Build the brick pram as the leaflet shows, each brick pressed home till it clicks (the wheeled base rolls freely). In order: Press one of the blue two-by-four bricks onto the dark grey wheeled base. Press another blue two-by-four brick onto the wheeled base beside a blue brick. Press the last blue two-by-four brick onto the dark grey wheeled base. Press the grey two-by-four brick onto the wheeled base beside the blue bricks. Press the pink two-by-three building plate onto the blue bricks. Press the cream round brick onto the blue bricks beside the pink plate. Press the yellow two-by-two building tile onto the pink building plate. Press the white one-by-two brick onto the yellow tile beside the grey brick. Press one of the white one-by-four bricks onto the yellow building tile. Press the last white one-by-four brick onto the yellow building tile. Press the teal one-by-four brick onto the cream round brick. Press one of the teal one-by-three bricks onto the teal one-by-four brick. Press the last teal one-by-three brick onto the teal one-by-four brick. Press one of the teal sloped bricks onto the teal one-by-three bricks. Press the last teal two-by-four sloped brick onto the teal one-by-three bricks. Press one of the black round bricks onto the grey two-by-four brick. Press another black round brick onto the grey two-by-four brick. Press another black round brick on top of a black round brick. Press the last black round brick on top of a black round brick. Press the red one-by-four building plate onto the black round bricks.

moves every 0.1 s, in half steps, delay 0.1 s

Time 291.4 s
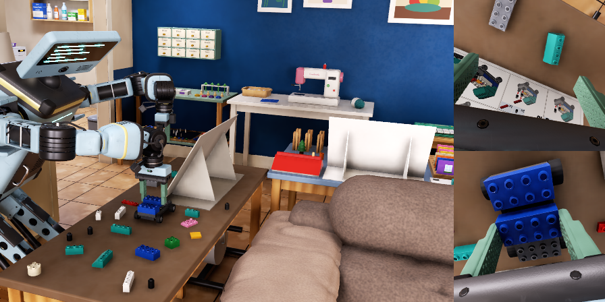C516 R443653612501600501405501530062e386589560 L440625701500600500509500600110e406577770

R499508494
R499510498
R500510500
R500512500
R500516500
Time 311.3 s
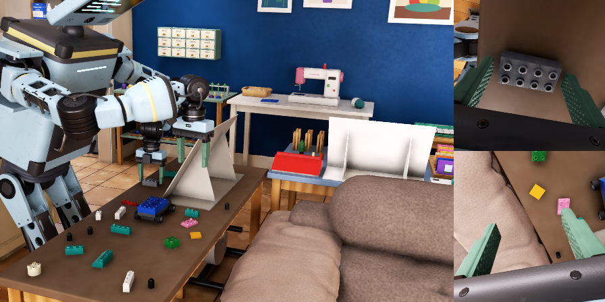C516 R479604569501600500413500549070e409565539 L430662687500600500596500471078e444581758

hold
hold
L500500500500500500460
L500500500500500500460
L500500500500500500460
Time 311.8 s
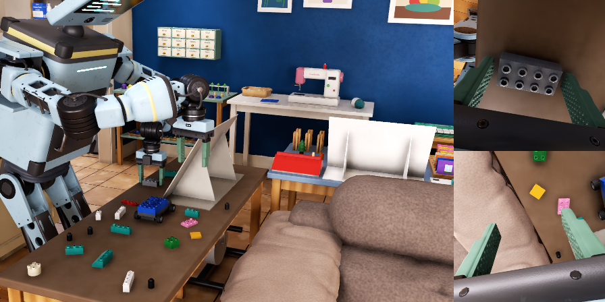C516 R479604569501600500413501549070e409565539 L430663687500600500596500471070e444582758

L500500500500500500460
L500496500500500500490
L501482496500500500490
L502468485500500500490
L504470457
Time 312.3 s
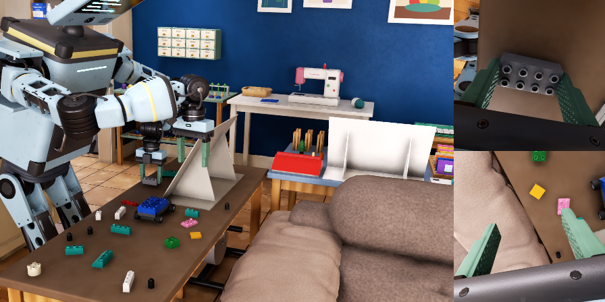C516 R479604569501600500413500549070e409565539 L430660686500600500596500471062e444581758

L505478429
L509482414
L509482407e538516407
L509480405
L511480407
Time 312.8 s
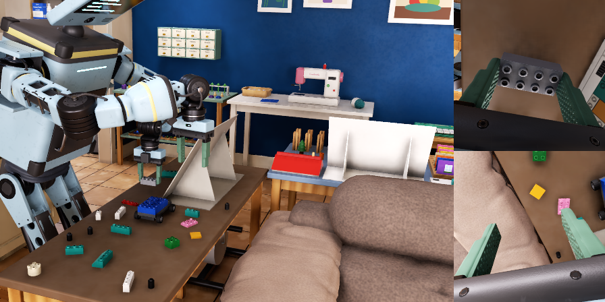C516 R479604569501600500413501549070e409565539 L432654665500600500596500471062e452585741

L515482405
L519482406
L527482410
L539482417
L551484428
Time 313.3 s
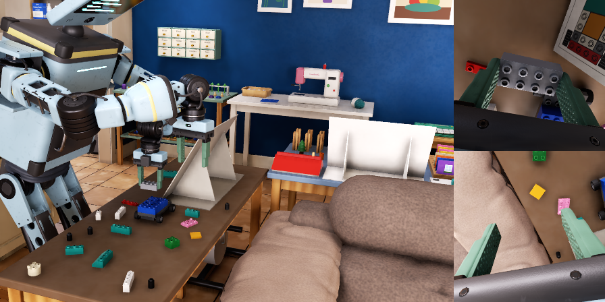C516 R479604569501600500413500549070e409565539 L439649638500600500596500471062e458586712

L556488443
L543506462e503488468
L523522480
L509518495
L502506499
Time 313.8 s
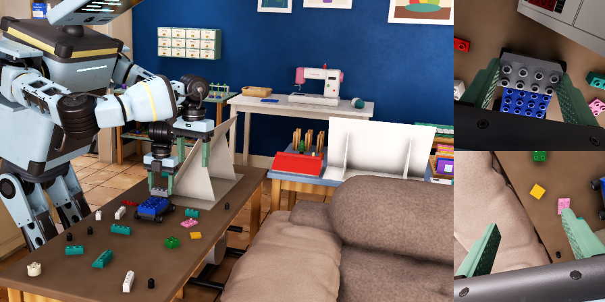C516 R479604569501600500413500549070e409565539 L448650628500600500596500471062e458585704

hold
L500500500
L499502498
L500508487
L504516478
L502520480
L501518489500502500500
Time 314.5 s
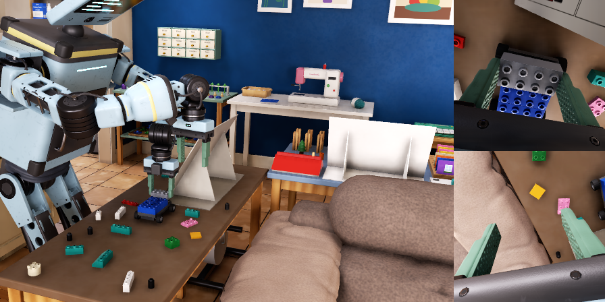C516 R479604569501600500413501549070e409565539 L449652626500600500596500471062e458586702

L501514498
L502512501
L502518501
L501524502
L501532504
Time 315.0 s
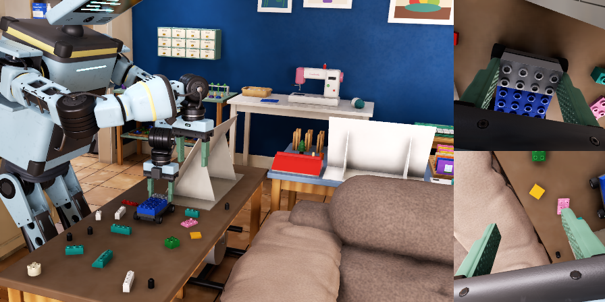C516 R479604569501600500413501549070e409565539 L449654624500600499595500470062e456587700

L502536506
hold
hold
hold
hold
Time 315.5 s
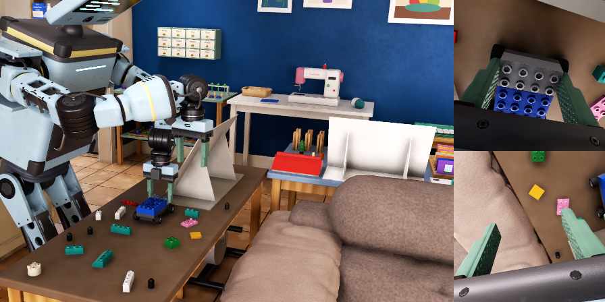C516 R479604569501600500413500549070e409565539 L449655623500600499595500470062e456587700

hold
L505518509
L505504509504498499510
L501500504502500499508
L500496500
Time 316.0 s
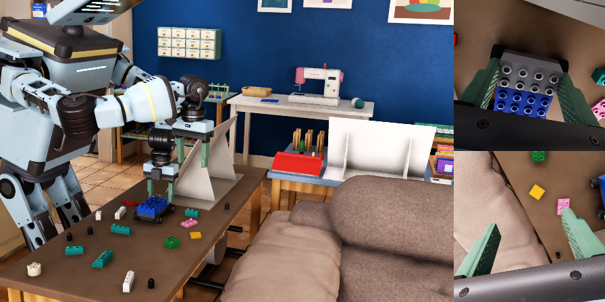C516 R479604569500600500413500549070e409565539 L449655625500600500595500470071e457587700

hold
R499502502500498500500 L500496500
R499508509500490500500 L500480500
R497514518500480500500 L499458504
R497528524500472500500 L487440521
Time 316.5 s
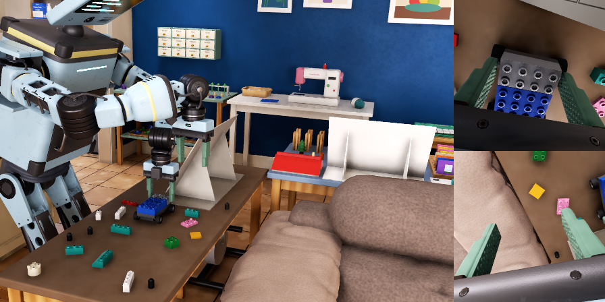C516 R479604570501600500411501546070e409565539 L449653624500600500595500470070e457586700

R496540526500466500500 L474436539
R496548528501464502500 L464446561e515476554
R496548528500466500500 L461458579e511480570
R496546528500466500500 L474466592e504482582
R496546526498466501500 L491466595e501478592
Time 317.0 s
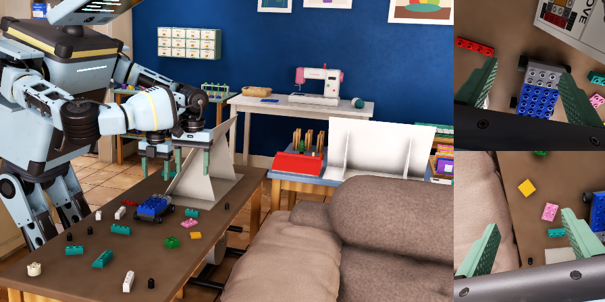C516 R478616577501600500401501514070e409571542 L441637640501600500595499470070e461579717

R496546526498466501500 L505466592501498502500e496472595
R496548528500466500500 L514470588
R496546526500466500500 L517476570
R496546526500466500485 L515484550
R497546526500466500500 L510492524
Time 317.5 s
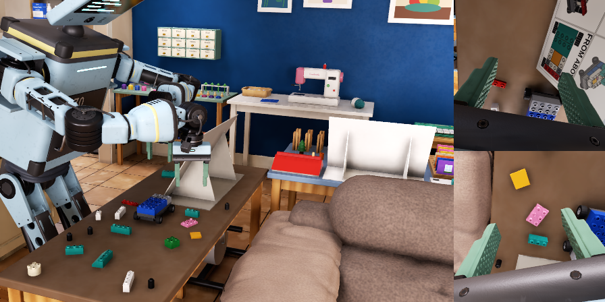C516 R476628585500600500402500481070e410576546 L444629662500600500596500470070e458572739

R496546526500466500500 L502498508
R496546526500466500500
R496546526500466500500
R496546528500464500500
R497546526500464500500
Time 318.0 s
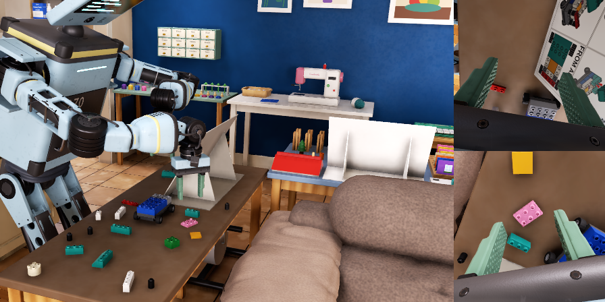C516 R475641593500600500413500450055e411581550 L444628664500600500596500470070e458572740

R496546526500466500500
R495546525500468500500
R498544520500470500500
R498540515500476500500
R498524507500486500500
